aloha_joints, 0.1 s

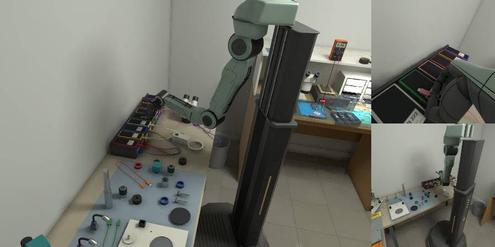R joints 44 10 85 -17 -57 58, 501 -440 834, 35 0 -94, -2 -100 0, 5, tips 22 39 128, 24 74 131, 8 52 90, -14 48 79. Torso joints 729. Base. Camera 456 1127 1745, -11 -85 -52, -99 9 6
[0.770, 0.181, 1.479, -0.301, -0.997, 1.016, 0.04, 0.022, 0.039, 0.128, 0.024, 0.074, 0.131, 0.008, 0.052, 0.090, -0.014, 0.048, 0.079, 0.729, 0.000, 0.000, 0.000]

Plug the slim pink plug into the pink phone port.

[0.770, 0.182, 1.474, -0.302, -0.994, 1.016, 0.05, 0.022, 0.038, 0.129, 0.024, 0.073, 0.131, 0.008, 0.052, 0.089, -0.014, 0.048, 0.079, 0.729, 0.000, 0.000, 0.000]
